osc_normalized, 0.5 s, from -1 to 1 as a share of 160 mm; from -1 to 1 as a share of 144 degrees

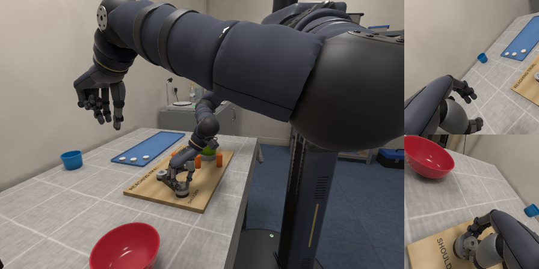R 382 79 799, 0 1 -100, 97 25 0, 19, tips 12 30 124, 25 60 124, 5 68 126, -10 41 57, -22 41 51. L 520 242 1075, 10 -9 -99, -76 64 -14, 35, tips 15 -21 125, 24 -72 126, 6 -72 126, -10 -40 66, -21 -39 60. Base. Camera 320 685 1185, -2 -95 -32, -100 2 -2

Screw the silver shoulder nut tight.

[0.000, 0.000, 0.000, 0.000, 0.000, 0.000, 0.53, -0.061, -0.219, 0.087, 0.020, 0.090, 0.029, -0.004, 0.145, 0.057, 0.003, -0.002, -0.003, 0.000, 0.000, 0.000, 0.000, 0.000, 0.000, 0.000, 0.000, 0.000, 0.26, 0.000, 0.000, 0.000, 0.000, 0.000, 0.000, 0.000, 0.000, 0.000, 0.000, 0.000, 0.000, 0.000, 0.000, 0.000, 0.000, 0.000, 0.000]
